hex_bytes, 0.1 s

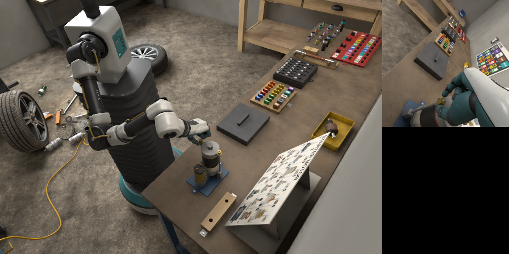R -37 769 641, 18 98 -1, 68 -12 72, 9, tips 15 30 124, 15 64 126, 6 43 74, -10 40 66, -21 39 59. Base. Camera 970, -7 73 68, 100 10 0

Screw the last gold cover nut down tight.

8008008088027F880EF188028298008027D0801800800800800800800800800800800800800
